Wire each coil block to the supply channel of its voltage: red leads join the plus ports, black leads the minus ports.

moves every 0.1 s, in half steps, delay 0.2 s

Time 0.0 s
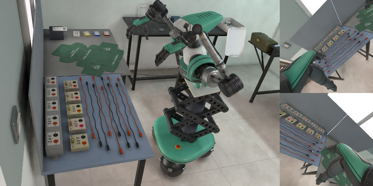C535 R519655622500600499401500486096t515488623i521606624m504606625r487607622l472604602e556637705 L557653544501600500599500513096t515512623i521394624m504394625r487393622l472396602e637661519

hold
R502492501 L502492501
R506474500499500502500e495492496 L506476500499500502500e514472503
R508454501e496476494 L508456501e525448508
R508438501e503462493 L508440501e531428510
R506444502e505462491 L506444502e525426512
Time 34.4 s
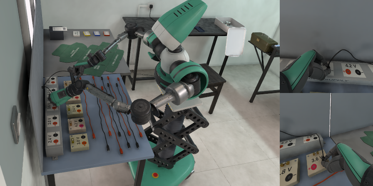C535 R426728600475580446409499540000t518538624i516558625m506545563r490543556l478542551e511670682 L414718529465580549581499558000t516463624i516442625m507455562r490457556l478458551e526684479

R501498498t500499500i500501500 L502500501t501501500i500499500
R499488498t500499499i500502499 L502490501t501501499i500498499
R495474496t501498500i500502500 L502478501t500502500i499498500
R493466496i500502500 L502468501t499506500i499495500m500501504r500502503l500502503
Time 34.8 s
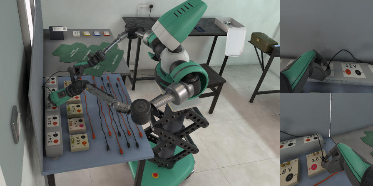C535 R426728599475580446409499540002t518536624i515561626m506545563r490543556l478542551e511670682 L414718529465580549581499558003t516465624i516440625m507455562r490457556l478458551e526683479

R493470496t500499500i499501500 L502470501r500503504l500501503
R497480497t499499500i500499500m500500502r500499501l500499501 L501482498t499503500i500498500m500501508r500500505l501502506
Rt498498500i500499500m500498504r500497503l500498503 Lm500500505r500501503l500501504
Rt497498500m500497505r500498506l501498505 L500500500l500500503
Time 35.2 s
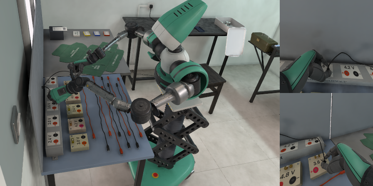C535 R425722599475580445409499540005t519534624i515562625m506545563r490543556l478542551e510669681 L414713529465580549581499558010t516471624i515435625m507456566r490459559l478459553e526682478

R500500500m500499507r500499506l500499504 Lm500500502r500500502l500500502
Rm500501506r500500503l500500503 Lm500500502r500500502
Rt499504500i501494500m500501506r500500505l500499504 Lr500500502
Rl501499503 Lm499500502r500500502l500500501
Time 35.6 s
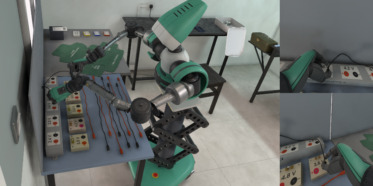C535 R425721599475580446409499540005t516532624i515562626m507542570r490541562l478540556e510669682 L414712529465580549581499558010t515471624i515435625m507457571r490459562l478460558e526681478

R500502500i500496500 Lm499500502r500500502
Ri500497499 Lm500500502r500500502
Rt500507498i501491497m500500498r500500498l500500499 Ll501501501
Rt499500500i500499500m500501500r499500500l500500501
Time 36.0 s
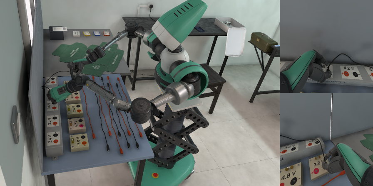C535 R425721599475580446409499540000t515536624i516557626m507543574r490541566l479539559e510669681 L414712529465580549581499558010t515471624i515435625m506457573r490460565l478460559e526681478

Rt500507498i501493498m500500499r500500499l500500499
Rt501514495i502486494m500500497r500500497l501500497
R502502501t502517494i503483493l501500497
R506506502t501514495i502486494m500500497r500500497l501501497
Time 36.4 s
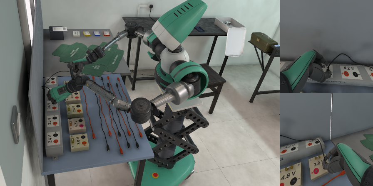C535 R425721599475580446409499540000t515537624i516554625m507543573r490540565l479539559e510669681 L414712529465580549581499558010t515471624i515435625m507457574r490460566l479461560e526682478

R506510502t501512496i502488495m500500497r500500497l501500498
R506516502t501511496i502489496m500500497l500500498
R502520501t501510497i502491497m500500497r500500497l500500498
Rt501509497m500500497l500500498
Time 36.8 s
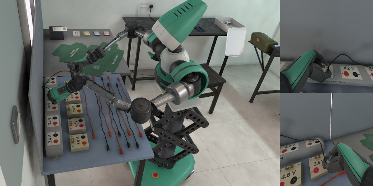C535 R426722599475580445409499540000t515538624i517553625m507544569r490540561l479539555e511669682 L414712529465580549581500558010t515471624i515435625m507457574r490460566l479461560e526681478

Rt500508498i501492497m500500497r500501497l500501498
Rt499507498i500493497m500500497l500501498
Rt499506498i500494498m500501498 L498500499
Rr499501499l500501499
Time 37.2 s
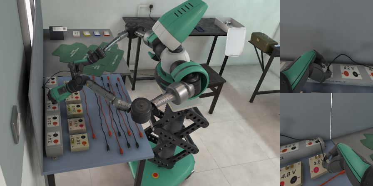C535 R426722598474580445408498540000t516537624i517553625m507544565r490541558l479540553e511670682 L414712529465580549581499558010t515471624i515435625m507457574r490460566l479461560e526682478

R501516502t500511497i502491497l500501500
Rt501517493i503485493r499501500
R501522504t501519493i503483492r500501500
R501528504r500501499
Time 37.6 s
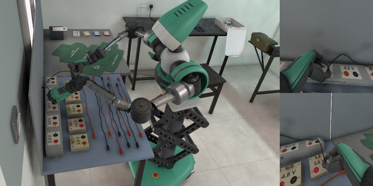C535 R426722599474580445408498540000t517537624i518552625m507544564r490542557l478541552e511670682 L414712529465580549581499558010t515471624i515435625m507457574r490460566l479461560e526682478

R501534504501502498500m500501499l500500499
R504544507
R504548507
R504550509
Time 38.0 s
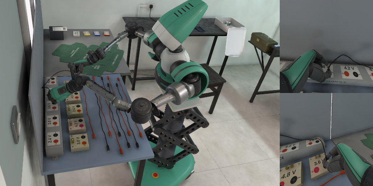C535 R426723598473579444409498540000t518542622i517549623m507545563r490543556l478541551e511670682 L415712529465580549581500558010t515471624i515435625m507457574r490460566l479461560e526681478

R504538509
R504520509
R502504509t499514495i502488495m500499501
R502488509t498505498i500498498m500500502r500499503l501499501
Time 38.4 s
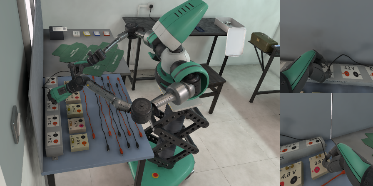C535 R425724598473578444409497540000t518540623i517549623m507545563r490543556l478541551e510670681 L415712529465580549581499558010t515471624i515435625m507457574r490460566l479461560e526682478

R500480508t498494501i499509501m500499505r500499504l501498506
R500482508t498489501i498514501m500499506r500498506l500498505
Rt498488501i498514502r500499504
Ri499508501l500500502
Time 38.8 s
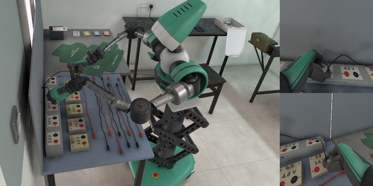C535 R425722598475580445409499541000t517537623i517554624m507545566r490542559l479540554e511670682 L414713529465580549581499558010t515471624i515435625m507457574r490460566l479461560e526682478

Rt500498500m499500502r500500502
Rr500500502l501500502
Rt500501500m500500502r500500502
R500500500i500499500m500500502r500500502l501500502
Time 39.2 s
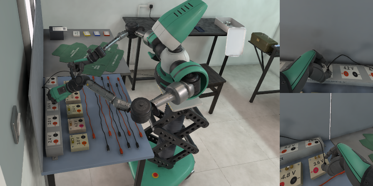C535 R426721599475580445409499541011t515528624i515565625m506544570r490541563l478539557e511670682 L414712529465580549581499558010t515471624i515435625m507457574r490460566l479461560e526681478

R500502500m500500502
Rm500500502
Rm500500502r500500501
hold
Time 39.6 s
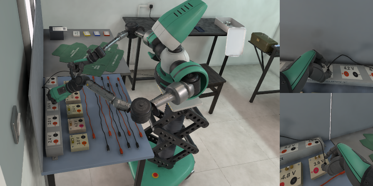C535 R426721599475580445409499541010t515529624i515564625m506544573r490541565l479539559e511670682 L414712529465580549581499558010t515471624i515435625m507457574r490460566l479461560e526681478

hold
R504472507t500498500i500502500 L507488491t500502500i500498500
R508446517502498501500 L513476485498500499500e509484482
R508430521512494503500 L521468479488502497500
R510436515524486505500 L526470482479506492500
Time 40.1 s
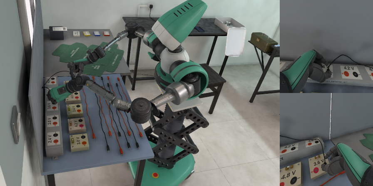C535 R426718600475580445409499541011t515528624i515565625m506544574r490541566l479539559e513668683 L415711528465580549581499558011t515471624i515435625m507457574r490460566l479461560e527680476

R505452510529482506500 L526476482474510490500
R503468505534480506500 L528484483470510489500
R503480505533480507500 L532492482470510489500
R505486504533480507500e491488493 L539494480470510487500
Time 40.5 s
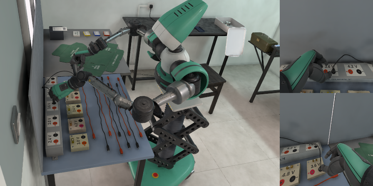C535 R427707603477587456406490531013t515527624i515566625m506544574r490541566l479539559e514665684 L420706524471588538584504554013t515472624i515434625m507457574r490460566l479461560e527675474

R507494506533480507500 L545496475470510487500
R507496506533480507500 L547496474468510489500
R506500508534482506500 L549498473468508489500e514476479
R506498508533482507500 L549498475470510489500
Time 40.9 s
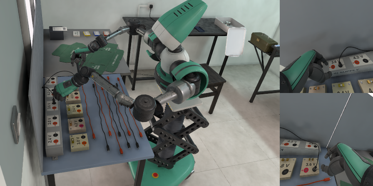C535 R428705605477594475403480514013t515527624i515566625m506544574r490541566l479539559e513664683 L428705518480596520588508547013t515473624i515434625m507457574r490460566l479461560e530671470

R506500508533480507500 L549498473470510487500
R506500508533480507500 L549500473470510487500
R506500508534480506500 L549500475468508489500
R508500509533480507500 L549500475468508489500
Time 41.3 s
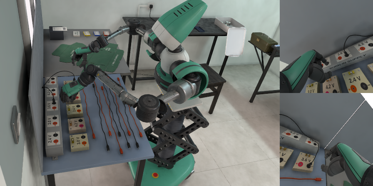C535 R429705607475597494403475495013t515527624i515566625m506544574r490541566l479539559e512663683 L439705512488599500591511539013t515473624i515434625m507456574r490460566l479461560e533667466

R509502507533480507500 L549500475470510489500
R509504507533482507500 L549504473470510487500
R509510507534482506500 L549510473470510487500e516484486
R508516509533480507500 L549516473468508487500
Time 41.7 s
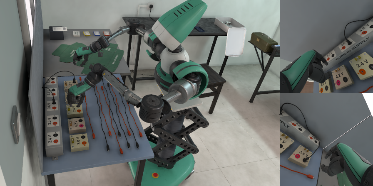C535 R431705609470594513407473476013t515527624i515566625m506544574r490541566l479539559e512664683 L449706506495598479595512530013t515473624i515434625m507457574r490460566l479461560e536665463

R506522508531480507500 L549524475468508489500
R508530509531480507500 L549532475470510489500
R508536509533480507500 L547538474470510489500
R508540509533480507500 L547544474470508487500
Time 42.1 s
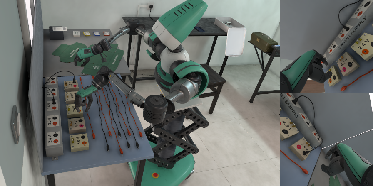C535 R432709612463588530412477458013t515527624i515566625m506544574r490541566l479539559e512664683 L459709500500591458597510522013t515473624i515434625m507456574r490460566l479461560e540664460

R509548507534482506500 L542550477468508487500
R507552506533482507500 L537556479470508489500
R505552504533482507500 L529556485470510489500e492508506
R505548504531482507500e490506493 L524550488472508490500e487508509
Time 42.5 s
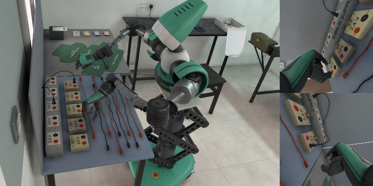C535 R433717614454577544420485442013t515527624i515566625m506544574r490541566l479539559e511667682 L468718494503580439599506513013t515473624i515434625m507456574r490460566l479461560e542666458

R504540501527482506500 L516540494474508490500
R502532501524486505500 L511536497477506491500
R504532501518490503500 L504534499483504493500
R502530501512492501500 L502534499488504497500
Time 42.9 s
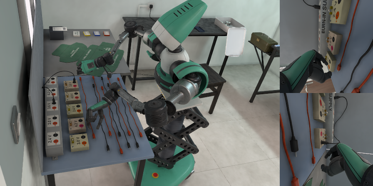C535 R433726615444564552429495430013t515527624i515566625m506544574r490541566l479539559e509668680 L473727491504566425600501507013t515473624i515434625m507457574r490460566l479461560e539668461

R502522501 L502522501494502498500
L502508501
L500500500
hold
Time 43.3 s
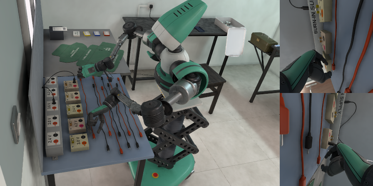C535 R434731615441560555432500427013t515527624i515566625m506544574r490541566l479539559e508670680 L473733491504561420600499505013t515473624i515434625m507457574r490460566l479461560e537671462

hold
hold
hold
R499498502
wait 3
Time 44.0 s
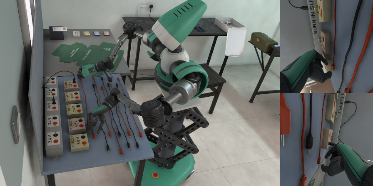C535 R434731615442560555432500427013t515527624i515566625m506544574r490541566l479539559e508670680 L473733491504561421600499505013t515473624i515434625m507457574r490460566l479461560e537671462

R502512501 L500510500
R501522498 L500520500
R501526498 L500526500
R500520500t500502500i500498500 L500520500t500498500i500502500
R500514500t500505500i500495500 L500512500t500496500i500504500
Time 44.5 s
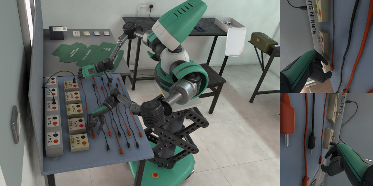C535 R434734615442560555432500427013t515527624i515566625m506544574r490541566l479539559e507671679 L473735491504561421600499505013t515473624i515434625m507457574r490460566l479461560e537672463

L500506500i500504500
R502502501t500504500i500495500 Lt500496500i500504500
Rt500503500i501495500 Li500504500
Rt500503500i501495500 Lt500497500i500505500
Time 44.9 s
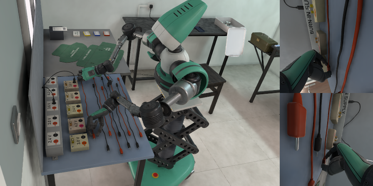C535 R433736615441560555432500427006t515531624i516562625m506544574r490541566l479539559e507671678 L473738491504561421600499505007t515469624i516437625m507457574r490460566l479461560e537673463

R500500500t500499500i500499500 L502500501t500497500i501505500
Rt500504499i500495498m500500499r500500499 Lt500496500i501505500
Rt501508498i501491497m500500497r500500497l500500498 Lt500499500i500502499
Rt501512496i502489496 Lt500495498i501507497m500500499r500500499l500500499
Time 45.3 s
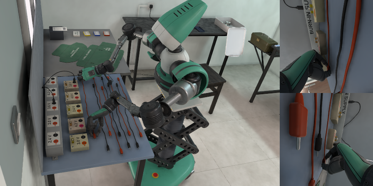C535 R434736615441560555432500427004t515532624i516559626m506544574r490541566l479539559e507671679 L473738491504561421600499505003t515467624i516441626m507457574r490460566l479461560e537673463

Ri501491497m500500497r500500497l501500497 Lt501491497i502510496m500500497r500500497l500500497
Rt501512497i501490497m500500497r500500497 Lt501493498i501507498l501500497
R501490498498502501500m500500497l501501498 L501490498502498501500t501496499i501503499m500500497r500500497
R499468498489506501500t501509497i501492497m500500497r500500497l500500498 L501468498509496505500i500503499m500500497r500500497l500500498e509482490
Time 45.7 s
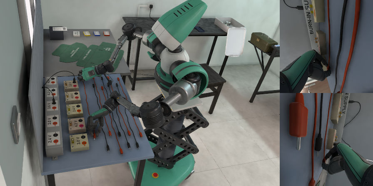C535 R434736615442560555432500427001t515534624i516557625m506544571r490541563l479539557e507671679 L473738491504561421600499505001t515466624i516443625m507456572r490460564l479461558e537673463

R498446493482512499500t502506498i501495498m500500497l500500498 L499444498516492511500m500500497e518470480
R498430487473516499500t502505499i501497499m500500497r500501497l500500498 L499428496523490515500m500500497r500499498l500499498
R498424472470520497500r500501499l500501499 L500422492527488516500
R496420457465522498500t501505499 L499416487529486517500
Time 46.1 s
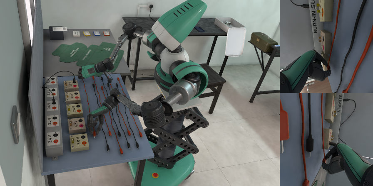C535 R433729614445565552428494431002t515534624i516557625m506544567r490540560l479539554e508669680 L473731491504567426600503509002t515466624i516443625m507456569r490460561l479461555e540669460

R494418440465520498500i500496499e468480472 L496414486529486517500
R493418429467520499500e458480459 L496416484527486516500
R492422419470520497500e448480448 L497420482527486516500
R493432409470518497500e444482434 L495428480527486516500
